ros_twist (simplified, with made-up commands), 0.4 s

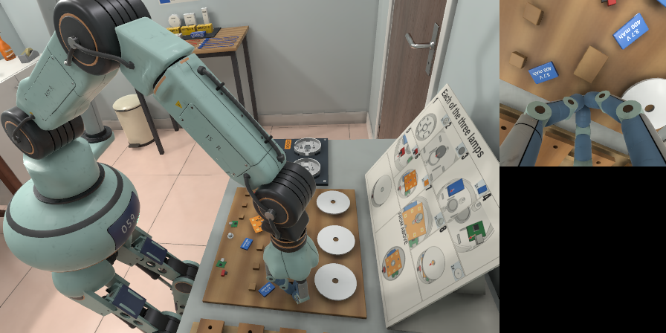R 520 -180 32, -1 0 -100, 100 0 -1, 3, tips 0 -6 147, 9 5 147, -10 6 147. Base. Camera 582 -529 617, -23 76 -61, 97 18 -14

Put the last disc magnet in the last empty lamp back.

twist: {linear: {x: 0.000, y: 0.009, z: 0.049}, angular: {x: 0.00, y: 0.00, z: 0.01}}
gripper: {position: 0.000}
thumb: {thumb_x: 0.000, thumb_y: 0.000, thumb_z: 0.000}
index: {index_x: 0.000, index_y: 0.000, index_z: 0.000}
middle: {middle_x: 0.000, middle_y: 0.000, middle_z: 0.000}
cmd_vel: {linear: {x: 0.000, y: 0.000}, angular: {z: 0.000}}
